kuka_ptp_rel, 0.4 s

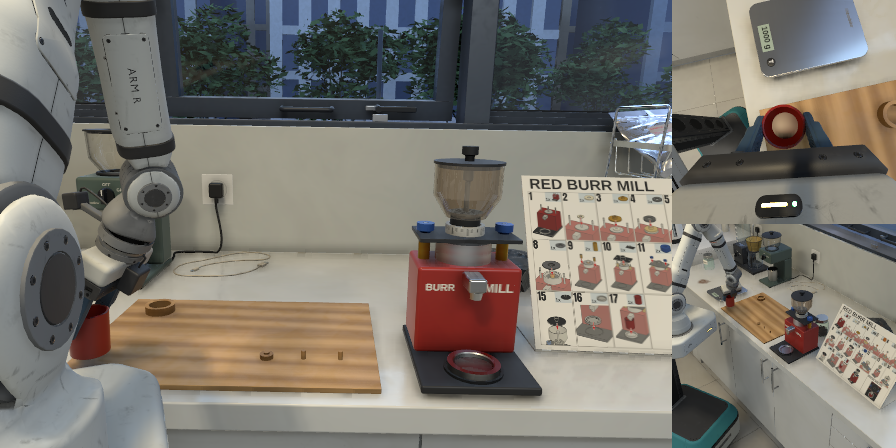R joints -71 27 133 69 31 -141, 88 414 879, -42 27 -87, 52 85 1, 54. Torso joints 496. Base. Camera 154 -308 1158, 39 90 -21, 92 -39 2

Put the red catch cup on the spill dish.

PTP_REL {A1 0.15, A2 -0.81, A3 -0.10, A4 -1.69, A5 0.74, A6 1.93}
GRIP(43.0)
